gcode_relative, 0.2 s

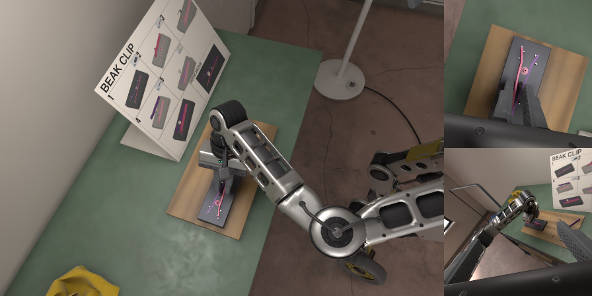R 362 66 418, 36 85 -39, 79 -50 -35, 110. L 497 421 65, -10 35 -93, 95 31 1, 15. Camera 305 629 797, 31 -36 -88, -83 -55 -6

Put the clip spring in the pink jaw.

T2 G91 G1 X15.2 Y-13.8 Z8.2 A-1.0 B-0.3 C-11.4 S20.1
